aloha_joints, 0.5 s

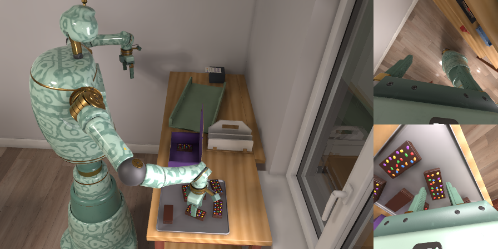R joints 51 69 -72 85 100 -79 81, 406 -481 44, 0 0 -100, -69 -73 0, 50. L joints -35 77 39 121 121 -118 72, 303 468 219, 0 0 -100, 17 -98 0, 110. Torso joints 437. Base. Camera 46 -1289 1129, 28 76 -59, 95 -32 4
[-0.602, 1.345, 0.685, 2.106, 2.119, -2.061, 1.256, 1.00, 0.882, 1.212, -1.253, 1.476, 1.745, -1.380, 1.414, 0.45, 0.437, 0.000, 0.000, 0.000]

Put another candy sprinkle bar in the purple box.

[-0.603, 1.344, 0.685, 2.106, 2.119, -2.061, 1.255, 1.00, 0.844, 1.171, -1.259, 1.420, 1.697, -1.314, 1.375, 0.45, 0.437, 0.000, 0.000, 0.000]
